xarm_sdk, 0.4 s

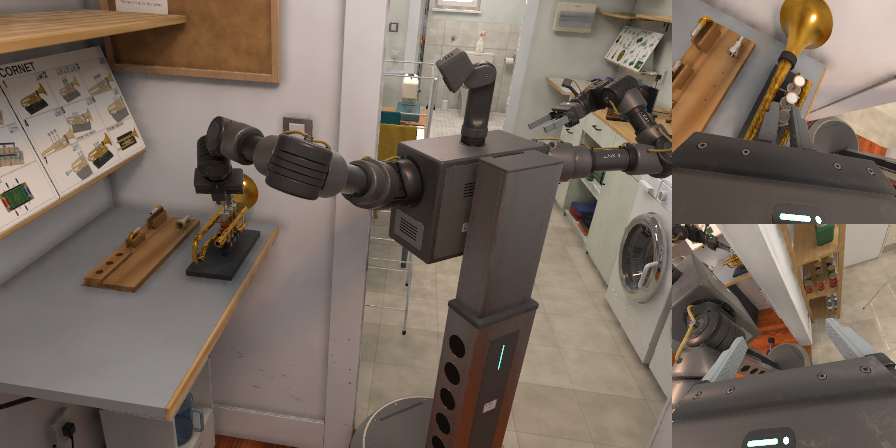R 197 -428 302, 32 81 -49, 87 -46 -19, 110. L 301 577 177, 59 -26 -76, -41 -91 0, 16. Base. Camera -888 944 699, 78 -46 -43, -49 -87 5
right.set_servo_cartesian([196.8, -428.1, 301.5, -159.3, -58.4, 44.4])
right.set_gripper_position(850)
left.set_servo_cartesian([300.6, 577.2, 177.4, 179.9, -40.3, -24.1])
left.set_gripper_position(120)
base.move(0.0, 0.0, 0.0)

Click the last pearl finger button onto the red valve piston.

right.set_servo_cartesian([196.3, -428.1, 301.4, -159.4, -58.4, 44.4])
left.set_servo_cartesian([299.4, 577.6, 174.7, 180.5, -40.1, -15.6])
left.set_gripper_position(0)
base.move(0.1, 0.0, 0.0)
